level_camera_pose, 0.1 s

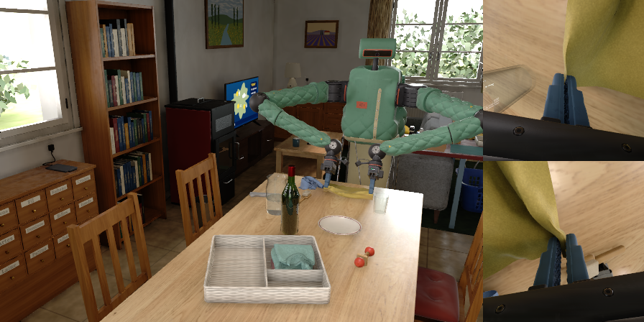R 444 747 1967, -20 88 -43, -38 -47 -80, 8. L 649 748 1882, -20 88 -43, 38 47 80, 2. Base. Camera 811, 0 30 95, 100 0 0
R611687742480588457462453420008 L662687720480588457538547580002 B500500500

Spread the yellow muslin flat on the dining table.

R610689740480588457462453420000 L662689719480588457538547579000
